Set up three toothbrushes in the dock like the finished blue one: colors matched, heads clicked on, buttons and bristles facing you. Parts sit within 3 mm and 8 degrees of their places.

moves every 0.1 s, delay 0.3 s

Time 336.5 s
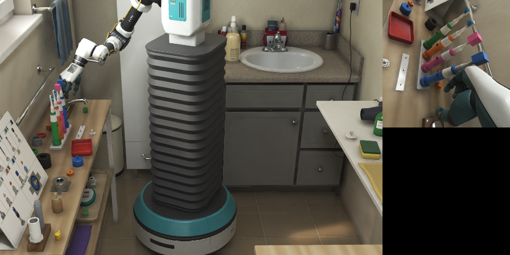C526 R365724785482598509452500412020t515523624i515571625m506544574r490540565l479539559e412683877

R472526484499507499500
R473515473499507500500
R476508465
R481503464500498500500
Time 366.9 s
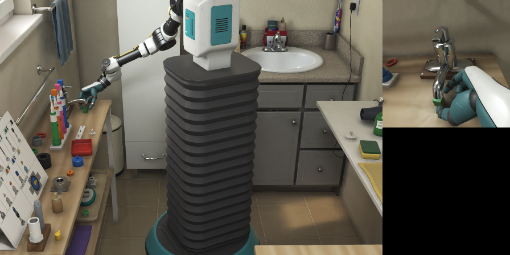C526 R374752818491571430401500514016t515525624i516568626m507543574r490540566l479539559e470674848

R501498499
hold
Rt500504500i500494500
Rt500505500
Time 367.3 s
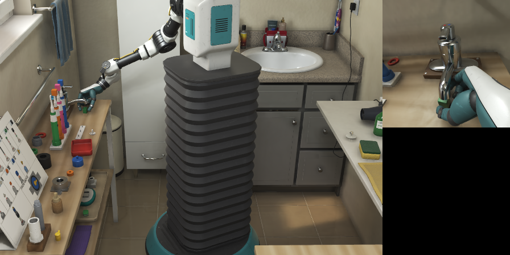C526 R374753816491571430401500513016t515525624i516568626m507543574r490540566l479539559e470676846

Ri500494499
Rt500504500i500493500
Rt500504500
Rt500504500i500497500
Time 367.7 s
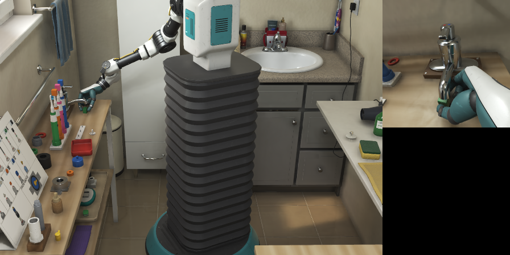C526 R374753816491571430401500513009t515529624i516563626m507543574r490540566l479539559e470676846

Ri501496498
Rt501508498i502492497m500500497r500501498l500500498
R501498500t501511496i502488495r500500497
R502495507i501489496m500500497l501500497
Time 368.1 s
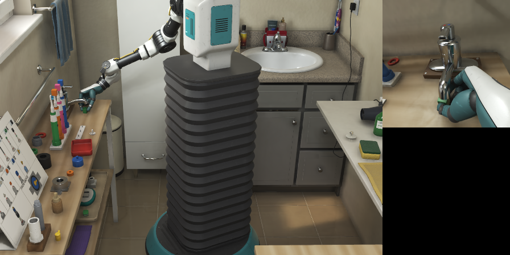C526 R374753816491571430401500513006t515530625i515560626m507544574r490540566l479539559e470676846

R502492516t501513496i502488496m500500497r500500497
R497485523500503500500i502489497m500500497r500500497l501501498
R490479525499508500500m500500497l501501498
R492480516500509500500t501512497i501488496m500500497r500500497l500500498
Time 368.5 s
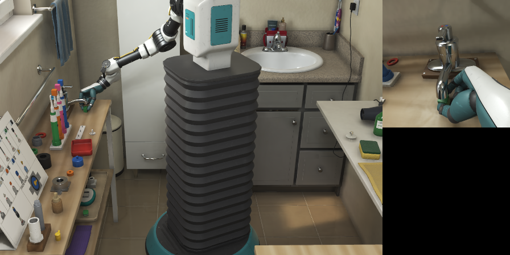C526 R374752820491571430401500513005t515531624i516558625m507544571r490540563l479539556e470674848

R497483504500508500500m500500497l500500498
R500486498500507500500
R499486497500506500500t502512497m500500497r500501498l500501498
R499486496500506500500
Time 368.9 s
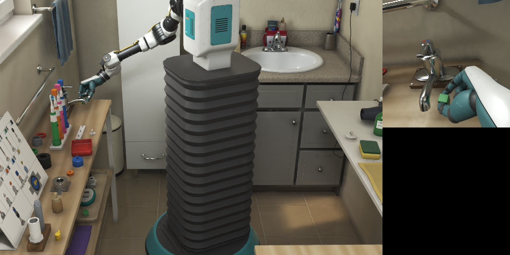C526 R371745827484571431403500523005t515532624i516559626m507544567r490540560l479540554e470669853

R499485495500507500500
R501485494500507500500m500501498r500501498l500501499
R502485493500506501500
R503486492500506501500
